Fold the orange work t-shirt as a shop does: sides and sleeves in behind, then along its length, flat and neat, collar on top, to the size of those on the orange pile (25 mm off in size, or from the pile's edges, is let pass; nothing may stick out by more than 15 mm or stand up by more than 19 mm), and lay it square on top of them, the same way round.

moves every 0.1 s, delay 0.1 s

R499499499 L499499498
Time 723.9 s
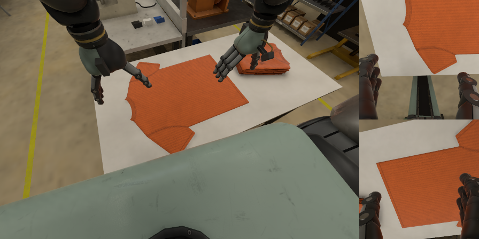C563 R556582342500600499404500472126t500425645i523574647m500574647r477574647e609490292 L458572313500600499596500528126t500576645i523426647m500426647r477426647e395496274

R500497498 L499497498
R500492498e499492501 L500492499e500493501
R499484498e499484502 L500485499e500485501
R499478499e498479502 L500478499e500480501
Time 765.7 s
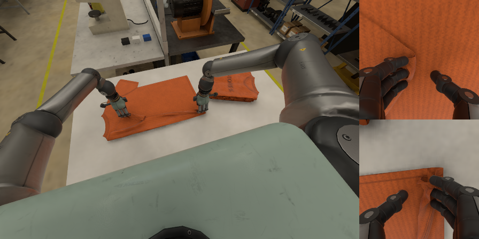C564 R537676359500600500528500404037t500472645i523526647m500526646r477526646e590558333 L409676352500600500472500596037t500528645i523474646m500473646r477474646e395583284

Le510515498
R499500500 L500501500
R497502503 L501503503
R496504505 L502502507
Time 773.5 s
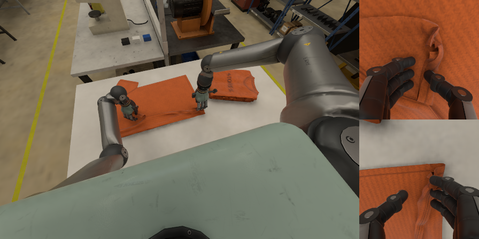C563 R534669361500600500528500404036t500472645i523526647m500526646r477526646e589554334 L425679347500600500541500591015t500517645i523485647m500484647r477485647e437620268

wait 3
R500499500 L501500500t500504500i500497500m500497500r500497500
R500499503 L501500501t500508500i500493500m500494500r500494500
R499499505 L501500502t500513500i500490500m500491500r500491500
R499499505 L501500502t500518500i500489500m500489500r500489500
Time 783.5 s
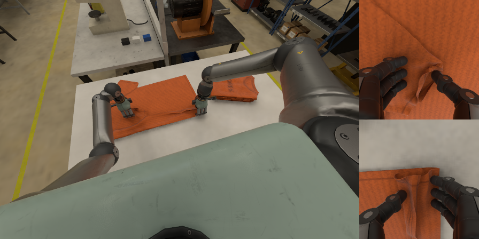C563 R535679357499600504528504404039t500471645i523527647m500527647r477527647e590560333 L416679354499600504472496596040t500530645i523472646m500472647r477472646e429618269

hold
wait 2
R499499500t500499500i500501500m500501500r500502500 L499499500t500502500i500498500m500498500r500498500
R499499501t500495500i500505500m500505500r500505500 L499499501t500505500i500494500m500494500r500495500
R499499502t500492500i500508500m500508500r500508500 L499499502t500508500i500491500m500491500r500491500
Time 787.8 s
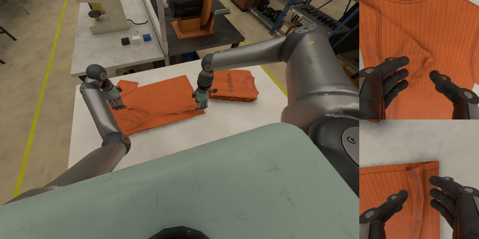C564 R534667359500600500528500404035t500473645i523525647m500526647r477526647e590553334 L411654354499600500472499596034t500527645i523475647m500475647r477475647e441613278

R486501497t500492500i500509500m500508500r500508500 L499499499500500500500
R485502498t500489500i500511500m500510500r500511500
R487504498t500491500m500508500
R488505497 L500499498
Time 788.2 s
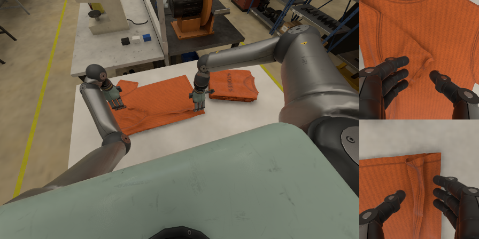C564 R528668359500600500528500404052t500465645i523535647m500534647r477535647e585555336 L411654354500600500472500596034t500527645i523475647m500475647r477475647e441613278

R489506497
R490506498
R492508499
R494510499
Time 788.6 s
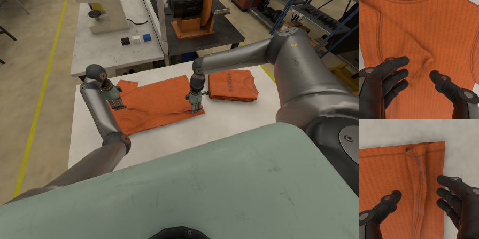C564 R524671358500600500528500404059t500461645i523538647m500537647r477538647e581557337 L411653354500600500472500596034t500527645i523475647m500475647r477475647e441613278

R496510499
R496509500
R497506502
R498503504
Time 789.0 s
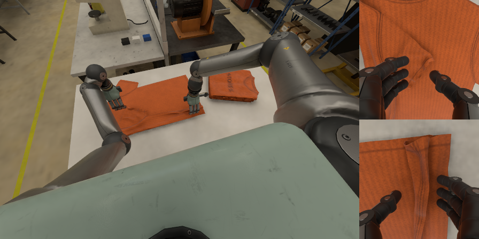C564 R521676358500600500529500404059t500461645i523538647m500537647r477538647e578560337 L411654354500600500472500596034t500527645i523475647m500475647r477475647e441613278

R498501506
R497500508
R496499509
R496498509
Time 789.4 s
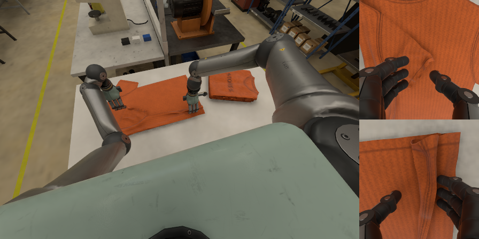C564 R521677361500600500529500404059t500461645i523538647m500537647r477538647e576560337 L411653354500600500472500596034t500527645i523475647m500475647r477475647e441613278

R497498509
R497499510
R497499509
R497499508
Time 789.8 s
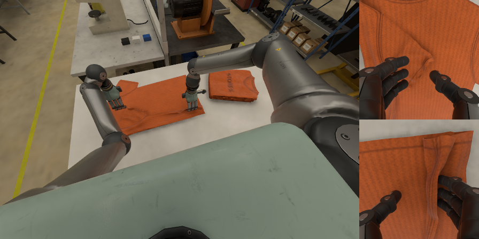C564 R519676366500600500528500404059t500461645i523538647m500537647r477538647e573561338 L411654354500600500472500596034t500527645i523475647m500475647r477475647e442613278

R497499507
R497499506
hold
hold
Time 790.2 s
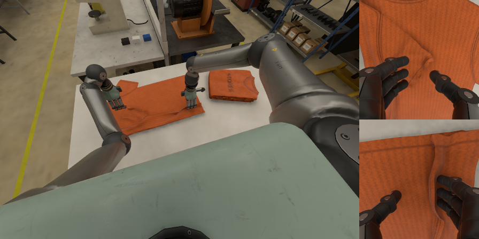C564 R518676370500600500529500404059t500461645i523538647m500537647r477538647e570561339 L411654354500600500472500596034t500527645i523475647m500475647r477475647e442613278

hold
hold
hold
R495499501
R490499502
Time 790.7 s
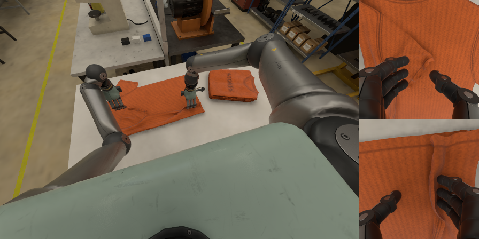C564 R517676370500600500528500404059t500461645i523538647m500537647r477538647e570561339 L411653354500600500472500596034t500527645i523475647m500475647r477475647e441613278

R487499501
R485499499
R484499497
R484500495
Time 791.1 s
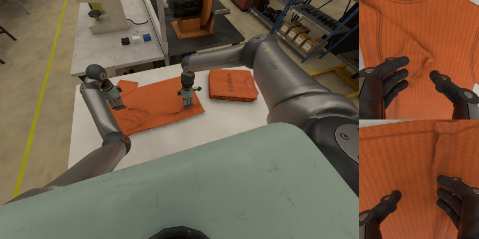C564 R512676371500600500528500404059t500461645i523538647m500537647r477538647e566562339 L411654354500600500472500596034t500527645i523475647m500475647r477475647e442613278

R483500494
R482500494
R482499494
R480499493
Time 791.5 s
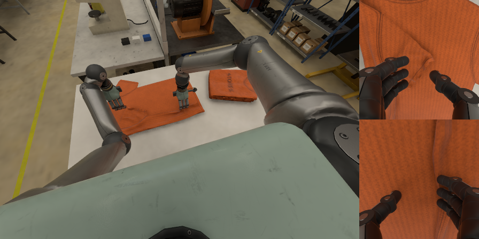C564 R505677369500600500528500404059t500461645i523538647m500537647r477538647e560563339 L411653354500600500472500596034t500527645i523475647m500475647r477475647e442613278

R480499494
R480499495e479501499
R479499496e478500498
R479499497
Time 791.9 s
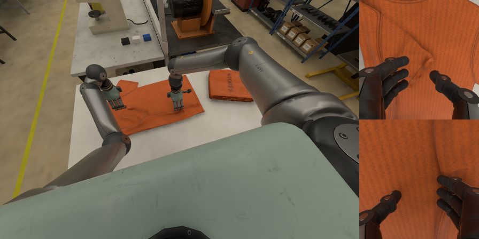C564 R496677367500600500529500404059t500461645i523538647m500537647r477538647e553564339 L411654354500600500472500596034t500527645i523475647m500475647r477475647e442613278

R479500497
R481499500
R481497504
R484496508
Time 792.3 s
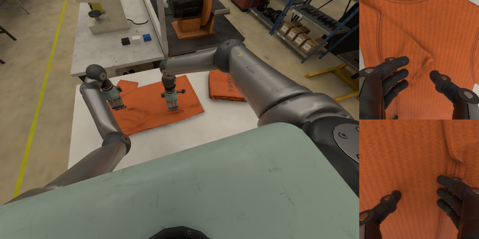C564 R487677367500600500528500404059t500461645i523538647m500537647r477538647e544565338 L411654354500600500472500596034t500527645i523475647m500475647r477475647e442613278

R490494510
R496492509
R500489508
R504487507
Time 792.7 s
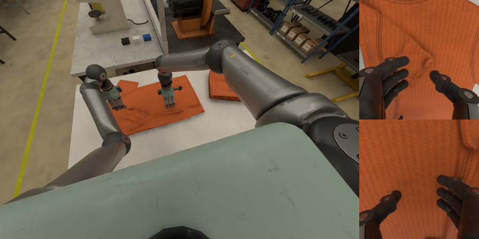C564 R483674372500600500528500404059t500461645i523538647m500537647r477538647e537564337 L411654354500600500472500596034t500527645i523475647m500475647r477475647e442613277

R507486506
R509485504
R510485503
R511486502
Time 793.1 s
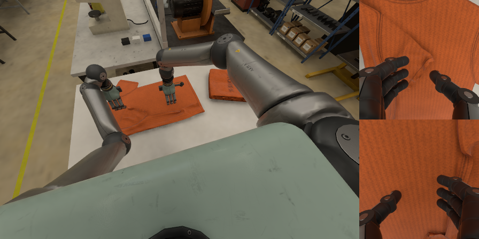C564 R486669375500600500528500404059t500461645i523538647m500537647r477538647e540561338 L411654354500600500472500596034t500527645i523475647m500475647r477475647e442613277

R508491501
hold
hold
hold
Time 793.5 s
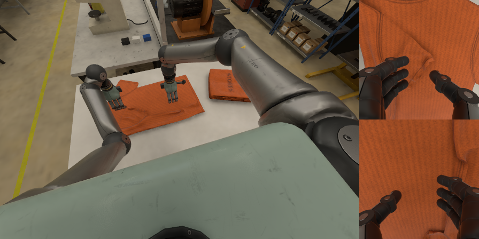C564 R488666375500600500528500404059t500461645i523538647m500537647r477538647e543558339 L411654354500600500472500596034t500527645i523475647m500475647r477475647e442613278

Li500499500r500499500
Lt500508502i500489502m500493502r500489502
Lt500523505i500463502m500477504r500467503
Lt500539503i500446495m500462502r500439492
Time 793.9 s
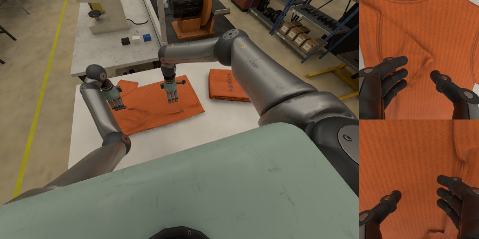C564 R488666375500600500528500404059t500461645i523538647m500537647r477538647e543558339 L411654354500600500472500596041t500530646i523469648m500471648r477469648e442613278

Lt500538499i500443486m500460498r500442486
Lt500530496i500457481m500472496r500461484
Lr500482489
Lt500510497i500487490r500489491
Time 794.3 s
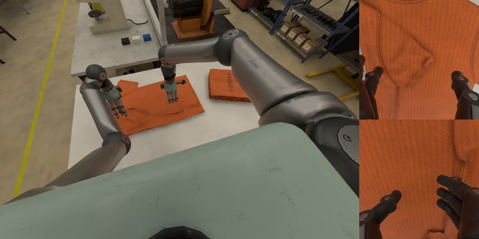C564 R488666375500600500528500404059t500461645i523538647m500537647r477538647e543558339 L411654354500600500472500596123t500569647i523406636m500429648r477407637e442613277

Li500494496
Ri500501500m500501500r500501500 Li500497497
Rt500494502i500510501m500506501r500510501 Lt500501499i500499499r500498499
Rt500485503i500528500m500517502r500528500
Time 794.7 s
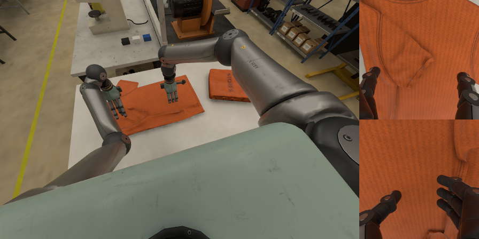C564 R488666375500600500528500404061t500460645i523540647m500539647r477540647e543558339 L411654354500600500472500596126t500575645i523398629m500426647r477399630e442613277

Rt500471501i500552490m500528501r500546493 Lr500499500
Rt500472500i500547487m500529499r500551484
Rt500476497i500532486m500521498r500531488
Rt500487497i500517489m500510498r500516490
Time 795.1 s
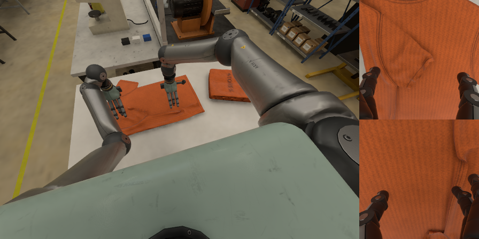C564 R488666375500600500528500404116t500433648i523589639m500568648r477589639e543558339 L411654354500600500472500596126t500575645i523397629m500426647r477397629e442613277

Ri500510492r500509492
hold
Ri500502498
Ri500504497r500502499 B505500500
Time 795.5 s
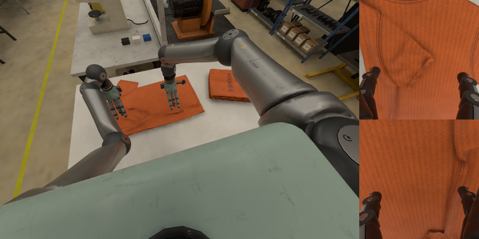C564 R488666375500600500528500404126t500425645i523599632m500574647r477601630e543558339 L411654354500600500472500596126t500575645i523397629m500426647r477398630e442613277

B514500500
Ri500502498 B524500500
B533500500
B540500500
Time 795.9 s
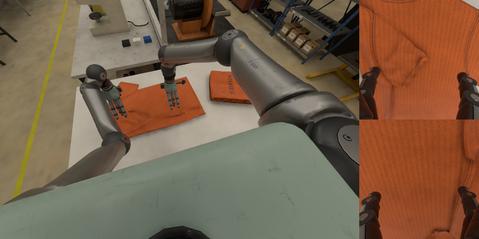C563 R488666377500600500529500404126t500424645i523603629m500574647r477602629e543559339 L411653355500600500472500596126t500575645i523397629m500426647r477398630e441613278

B544500501
Rr500500499 B546500501
B545499500
Rr500501499 B542499500
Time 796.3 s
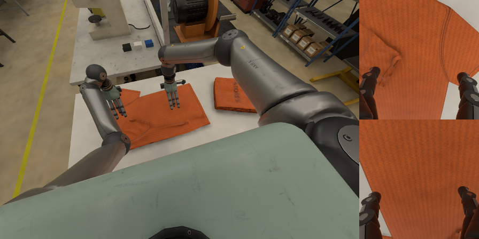C564 R488666375500600500528500404126t500424645i523602629m500574647r477601630e544559336 L411654354500600500472500596126t500575645i523397629m500426647r477398630e442613275

B538500500
B532500500
B523500500
B514500501
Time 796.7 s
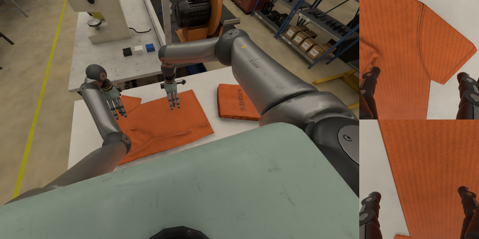C564 R488666375500600500528500404126t500424645i523602629m500574647r477603629e544558338 L411654353500600500472500596126t500575645i523397629m500426647r477398630e443613276

hold
hold
hold
hold
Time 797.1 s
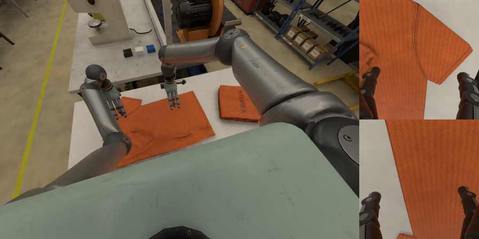C564 R488665375500600500528500404126t500424645i523602629m500574647r477603629e544558339 L411653353500600500472500596126t500575645i523397629m500426647r477398630e442613277

hold
hold
hold
hold
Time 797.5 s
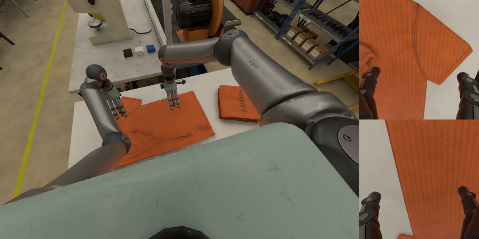C564 R488666375500600500528500404126t500424645i523602629m500574647r477603629e543558339 L411654353500600500472500596126t500575645i523397629m500426647r477398630e442613277

hold
hold
hold
L500498501
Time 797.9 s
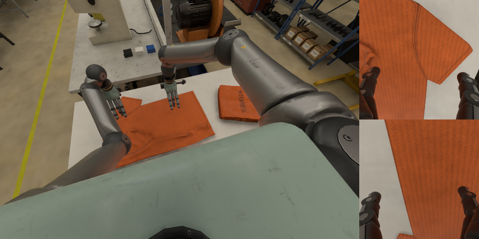C563 R488666375500600500528500404126t500424645i523602629m500574647r477603629e543558339 L411654354500600500472500596126t500575645i523397629m500426647r477398630e442613278

L501495505502501501500
L502491510504501502500
L502488514505501503500
L503485518505502504500
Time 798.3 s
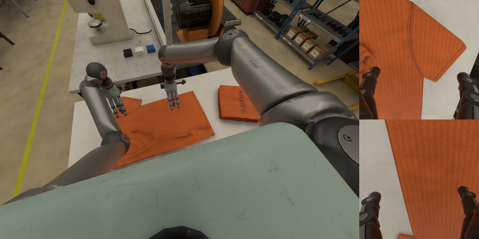C564 R488666375500600500528500404126t500424645i523602629m500574647r477603629e543558339 L412651357498600504473496596126t500575645i523397629m500426647r477398630e441612278

L505482522507503505500
L507479525508503505500
L508477528509504506500
L510475530510505506500
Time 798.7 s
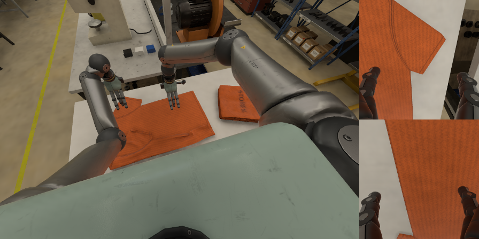C564 R488666375500600500528500404126t500424645i523602629m500574647r477603629e543558339 L414644368491599514477484596126t500575645i523397629m500426647r477398630e438610281

L512475530511505506500
L515475530511506506500
L517476530511507507500
L518478529511507507500
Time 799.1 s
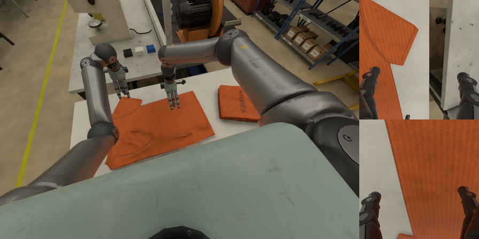C564 R488666375500600500528500404126t500424645i523602629m500574647r477603629e543558339 L419633382483594530488468594126t500575645i523397629m500426647r477398630e432605285

L519481526510508507500
L519484524510508507500
L518490521509508506500
L516495518508509506500e480482507
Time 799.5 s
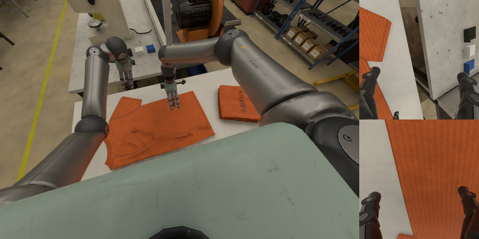C564 R488666375500600500528500404126t500424645i523602629m500574647r477603629e543558339 L427626394477586545503454589126t500575645i523397629m500426647r477398630e425599288

L514500514506510506500e479479507
L511504511505511506500e481479506
L511508510503513506500e482479506
L511511508501516507500e484479507
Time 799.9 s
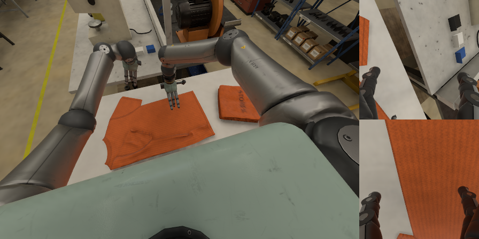C564 R488666375500600500528500404126t500424645i523602629m500574647r477603629e543558339 L433628401477580556520448583126t500575645i523397629m500426647r477398630e416592290

L511513505500518509500e486478507
L507517501498519509500e487478505
L502519498496520508500e488478505
L495521495495519508500e488478504
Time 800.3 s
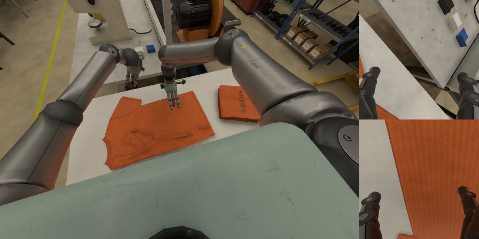C564 R488666375500600500528500404126t500424645i523602629m500574647r477603629e543558339 L436635403482578560548454575126t500575645i523397629m500426647r477398630e410583292

L490522493494519509500e490479504
L486522491493519509500e490479503
L483521488492518508500e491481502
L479519486491517508500e493480502
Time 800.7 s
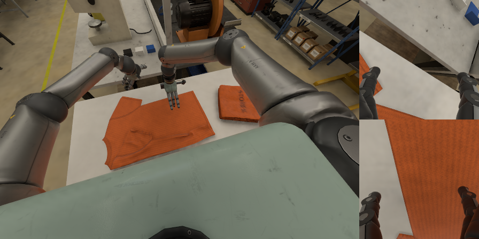C564 R488666375500600500528500404126t500424645i523602629m500574647r477603629e543558339 L432645400488582556573468561126t500575645i523397629m500426647r477398630e404574294

L475517484491516508500e494482502
L473515484491514507500e495482502
L471513483491513506500e495484501
L471509483492511505500e495486500
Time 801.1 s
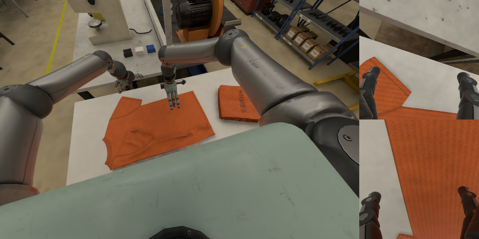C564 R488666375500600500529500404126t500424645i523602629m500574647r477603629e543558339 L420652394491587548588484545126t500575645i523397629m500426647r477398630e400566294

L471508483492509505500e497487500
L473506484493507504500e499489502
L475504485494506503500e499490502
L479503487494506503500e501493501
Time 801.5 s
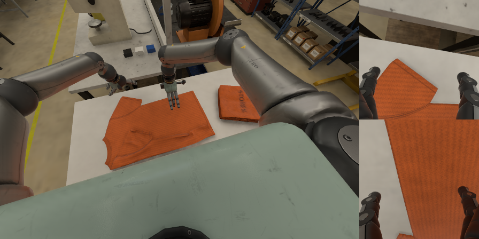C564 R488666375500600500528500404126t500424645i523602629m500574647r477603629e543558339 L408656387491592539594495535126t500575645i523397629m500426647r477398630e396559293

L482502488495505502500e501497502
L486501490496503501500e501496500
L489500492497502501500
L494499495
